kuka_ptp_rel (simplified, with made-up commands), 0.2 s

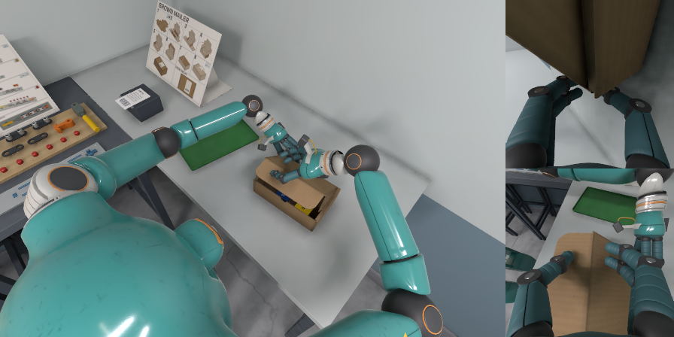R joints 71 46 -41 96 108 -69 48, 468 9 170, -8 78 -63, 99 13 3, 46, tips 0 -33 146, 12 31 146, -12 31 146. L joints 65 30 -31 60 93 -71 -71, 612 38 43, 10 -77 -63, 10 64 -76, 19, tips 0 19 145, 12 -18 147, -12 -18 147. Torso joints 476. Base. Camera 58 -219 759, 47 38 -80, 65 -76 2

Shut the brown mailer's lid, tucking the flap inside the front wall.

R: PTP_REL {A1 -5.60, A2 3.06, A3 -0.23, A4 10.64, A5 -12.06, A6 9.59, A7 -3.36}
R: GRIP(45.8)
R: SET_thumb({thumb_x 0.0, thumb_y 1.1, thumb_z 0.2})
R: SET_index({index_x 0.0, index_y -1.2, index_z 0.0})
R: SET_middle({middle_x 0.0, middle_y -1.6, middle_z 0.6})
L: GRIP(19.9)
